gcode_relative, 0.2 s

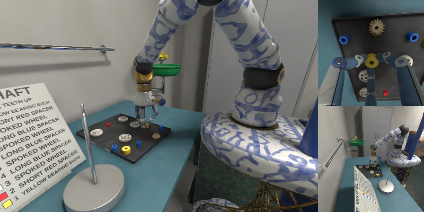R 456 106 47, -1 0 -100, 64 77 -1, 23, tips 0 -18 146, 18 10 146, -17 10 146. Base. Camera 147 603 338, 42 -85 -34, -90 -44 1

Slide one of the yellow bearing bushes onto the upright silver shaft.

G91 G1 X0.1 Y12.9 Z19.8 A0.8 B-0.8 C0.5 S7.6
